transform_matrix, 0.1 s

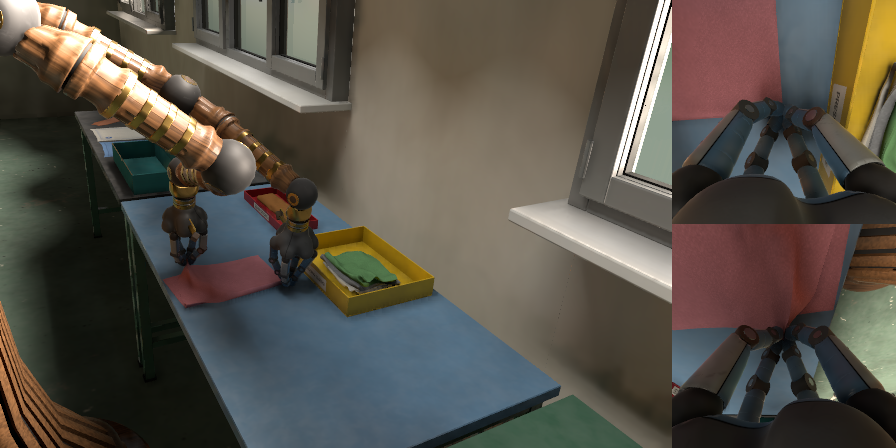R 456 142 43, 2 17 -99, -69 71 11, 0, tips 0 -14 180, 14 0 180, 2 6 182, -9 -3 182. L 696 -52 25, 0 21 -98, 71 69 15, 1, tips 0 9 181, 15 2 179, 2 -12 181, -9 -2 184. Base. Camera 104 -1315 808, 46 79 -40, 88 -48 6
right matrix: -0.719 -0.695 0.019 0.456 -0.683 0.711 0.168 0.142 -0.130 0.108 -0.986 0.043; gripper: 0.000; thumb: 0.000 -0.014 0.180; index: 0.014 0.000 0.180; middle: 0.002 0.006 0.182; ring: -0.009 -0.003 0.182
left matrix: -0.709 0.705 -0.002 0.696 0.689 0.693 0.214 -0.052 0.153 0.151 -0.977 0.025; gripper: 0.001; thumb: 0.000 0.009 0.181; index: 0.015 0.002 0.179; middle: 0.002 -0.012 0.181; ring: -0.009 -0.002 0.184
base: 0.000 0.000 0.000

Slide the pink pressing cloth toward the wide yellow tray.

right matrix: -0.710 -0.703 0.042 0.460 -0.691 0.707 0.153 0.139 -0.138 0.080 -0.987 0.054; thumb: 0.000 -0.002 0.174; index: -0.003 0.000 0.170; middle: 0.000 -0.012 0.172; ring: 0.010 0.000 0.170
left matrix: -0.709 0.705 -0.002 0.696 0.689 0.693 0.215 -0.052 0.153 0.151 -0.977 0.025; gripper: 0.000; thumb: 0.000 0.002 0.176; index: 0.008 0.000 0.176; middle: 0.000 -0.001 0.176; ring: 0.004 0.000 0.178
